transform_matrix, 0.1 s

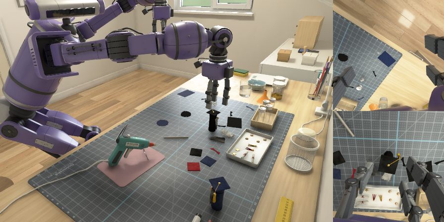R 741 -449 139, 0 0 -100, 82 57 0, 61. L 604 -8 303, 0 0 -100, 0 100 0, 128. Camera 416 -1229 536, 15 87 -47, 98 -18 -2
right matrix: -0.570 0.822 -0.001 0.741 0.822 0.570 -0.002 -0.449 -0.001 -0.002 -1.000 0.139; gripper: 0.061
left matrix: -1.000 -0.002 0.000 0.604 -0.002 1.000 -0.001 -0.008 0.000 -0.001 -1.000 0.303; gripper: 0.128

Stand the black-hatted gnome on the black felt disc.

right matrix: -0.566 0.824 0.000 0.741 0.824 0.566 -0.002 -0.449 -0.001 -0.002 -1.000 0.122
